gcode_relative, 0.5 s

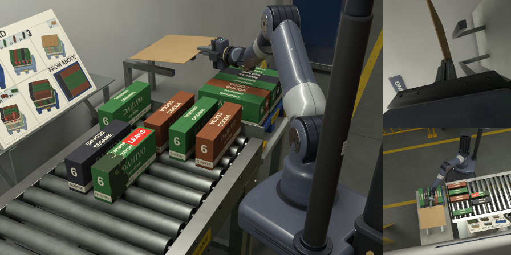R 763 -288 1035, 99 8 -11, -11 -4 -99, 2. Base. Camera -423 886 1699, 62 -59 -52, -69 -73 0

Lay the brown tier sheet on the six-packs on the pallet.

G91 G1 X-89.1 Y-31.3 Z0.1 A0.3 B-0.9 C0.3 S0.3
